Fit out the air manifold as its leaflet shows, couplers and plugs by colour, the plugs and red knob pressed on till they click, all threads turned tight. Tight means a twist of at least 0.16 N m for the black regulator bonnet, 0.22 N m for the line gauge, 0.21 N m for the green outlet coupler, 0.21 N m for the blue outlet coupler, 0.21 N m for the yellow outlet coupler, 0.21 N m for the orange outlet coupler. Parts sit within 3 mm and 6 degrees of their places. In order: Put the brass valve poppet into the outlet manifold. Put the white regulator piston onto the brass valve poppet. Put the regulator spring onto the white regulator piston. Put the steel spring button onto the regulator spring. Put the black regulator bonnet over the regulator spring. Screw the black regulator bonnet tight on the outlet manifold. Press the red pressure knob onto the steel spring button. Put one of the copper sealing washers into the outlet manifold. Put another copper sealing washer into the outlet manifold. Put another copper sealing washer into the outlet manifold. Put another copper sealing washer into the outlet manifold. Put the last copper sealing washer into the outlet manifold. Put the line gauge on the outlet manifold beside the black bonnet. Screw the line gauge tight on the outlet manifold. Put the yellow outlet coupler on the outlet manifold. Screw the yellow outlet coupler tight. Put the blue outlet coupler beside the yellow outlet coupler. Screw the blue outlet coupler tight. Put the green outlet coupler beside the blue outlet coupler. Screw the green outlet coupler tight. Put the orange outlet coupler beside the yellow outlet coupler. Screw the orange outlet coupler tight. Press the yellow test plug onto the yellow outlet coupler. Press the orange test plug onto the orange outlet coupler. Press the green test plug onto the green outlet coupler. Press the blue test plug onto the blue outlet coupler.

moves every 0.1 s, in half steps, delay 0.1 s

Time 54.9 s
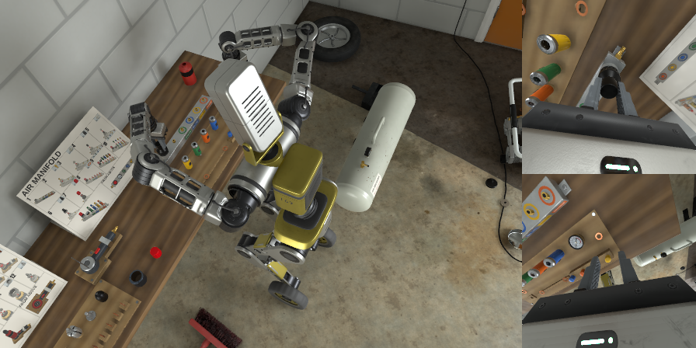C559 R441822548500600500573500568033e513774554 L362834484500600500404500528026e384765417

L500502500500614500500e493512496
L500502500500614500500
L500502500500614500500
L500502500500614500500e494512494
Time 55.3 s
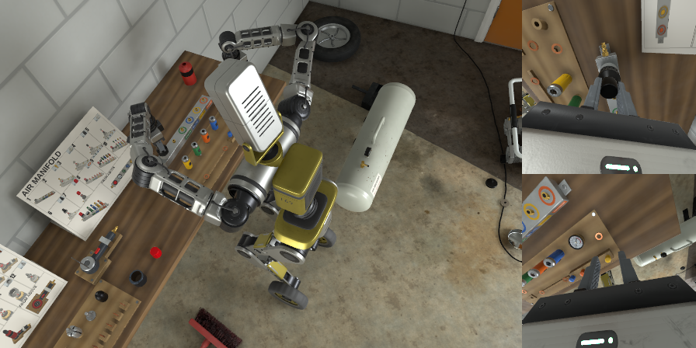C559 R441821548500600500573500568033e513774554 L362834484500600500458500591026e382768416

L500502500500616500500
L502502501500616500500
L502502501500616500500e495512497
L500502500500616500500
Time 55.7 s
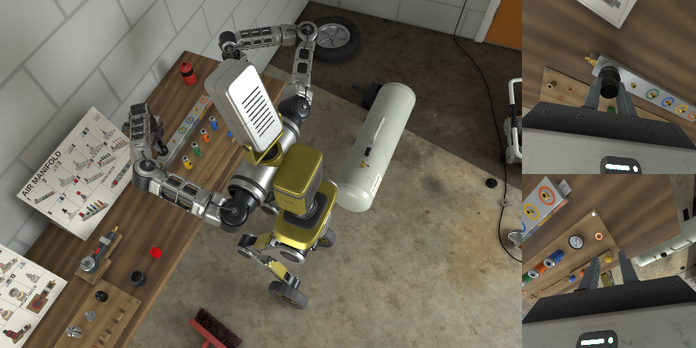C559 R441821548500600500573500568033e513774554 L362834484500600500542500591026e381771415

L500502500500614500500
L500502500500614500500e496510500
L500502500500616500500
L500502500500616500500
